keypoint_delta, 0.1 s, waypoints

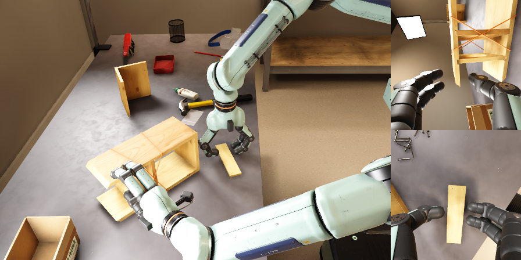R 56 760 851, 0 100 0, 97 0 25, 43, tips 0 -34 159, 15 32 160, -15 32 160. L -201 624 595, -67 11 73, 7 99 -8, 55, tips 0 40 177, 15 -38 178, -15 -38 178. Camera 776, -3 61 79, 100 5 0

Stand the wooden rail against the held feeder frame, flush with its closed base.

R499505500497501498506500501t500500499i500501500m500501500 L500500500501505500499496500t500500500i500500500m500500500
